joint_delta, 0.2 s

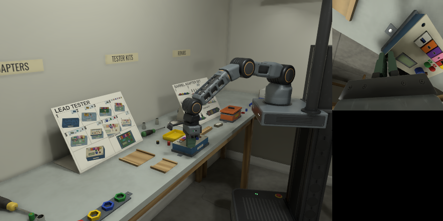R joints -39 73 50 0 56 -163, 534 385 60, 0 0 -100, 38 -92 0, 8. Torso joints 584. Base. Camera 479 1469 540, 15 -95 -28, -99 -16 -1

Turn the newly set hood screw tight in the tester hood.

R500501499500500561493 B500500500
